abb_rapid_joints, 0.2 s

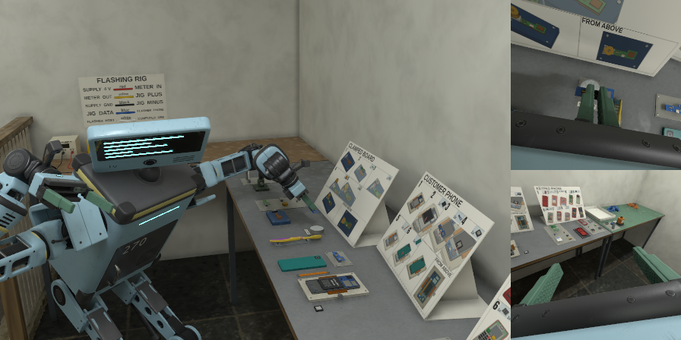R joints 54 86 52 138 -91 88 22, 376 -378 1171, 95 7 -30, 17 -92 35, 110. L joints 149 86 -100 132 -119 98 86, 457 477 905, 43 45 -79, 72 -70 0, 7. Torso joints 264. Base. Camera 1224 -974 1540, -55 79 -29, 83 56 -3
T_ROB_R: MoveAbsJ [54.2,85.6,51.7,138.1,-90.9,87.5,21.7], vmax, fine, tool0;
T_ROB_R: g_MoveTo 110.0;
T_ROB_L: MoveAbsJ [148.9,86.3,-99.9,131.7,-118.7,98.4,85.9], vmax, fine, tool0;
T_ROB_L: g_MoveTo 7.4;
Set_torso [264.1];
Set_base [0.0,0.0,0.0];

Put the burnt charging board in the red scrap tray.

T_ROB_R: MoveAbsJ [54.2,85.7,51.7,138.1,-90.9,87.6,21.7], vmax, fine, tool0;
T_ROB_L: MoveAbsJ [148.8,96.2,-97.4,132.7,-119.4,96.7,76.8], vmax, fine, tool0;
T_ROB_L: g_MoveTo 0.0;
